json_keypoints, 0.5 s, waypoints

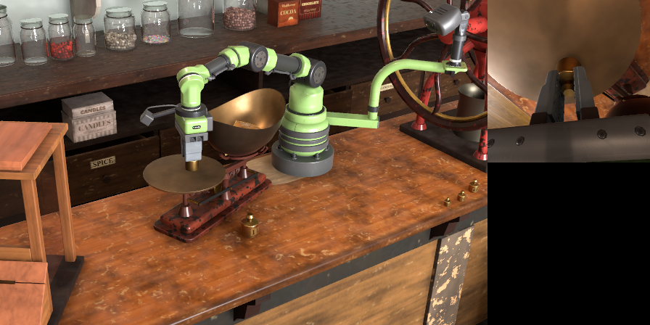R 373 -239 188, 0 0 -100, -88 -47 0, 15. Camera 1767 87 890, -88 -13 -45, -15 99 2
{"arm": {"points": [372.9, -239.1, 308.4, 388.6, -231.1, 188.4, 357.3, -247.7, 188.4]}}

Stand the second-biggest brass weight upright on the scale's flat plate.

{"arm": {"points": [372.8, -238.9, 300.5, 399.9, -224.8, 180.5, 345.6, -253.6, 180.5]}}
